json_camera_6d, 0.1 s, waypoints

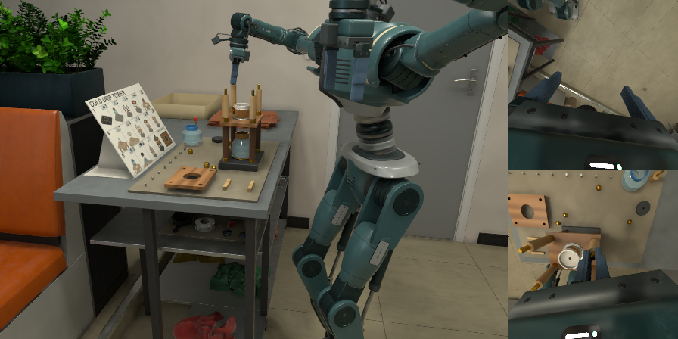R -77 -331 1572, -15 94 32, -11 -34 94, 9. L 164 -151 784, -2 94 34, 23 33 -91, 110. Base. Camera 534, 2 -94 -34
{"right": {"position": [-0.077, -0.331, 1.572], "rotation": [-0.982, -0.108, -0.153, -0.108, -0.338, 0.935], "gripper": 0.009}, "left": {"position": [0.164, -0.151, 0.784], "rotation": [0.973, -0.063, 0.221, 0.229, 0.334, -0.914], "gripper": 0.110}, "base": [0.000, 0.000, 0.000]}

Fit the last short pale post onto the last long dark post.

{"right": {"position": [-0.078, -0.321, 1.575], "rotation": [-0.983, -0.111, -0.145, -0.099, -0.337, 0.936], "gripper": 0.000}, "left": {"position": [0.164, -0.151, 0.784], "rotation": [0.973, -0.063, 0.221, 0.229, 0.334, -0.914], "gripper": 0.110}, "base": [0.000, 0.000, 0.000]}
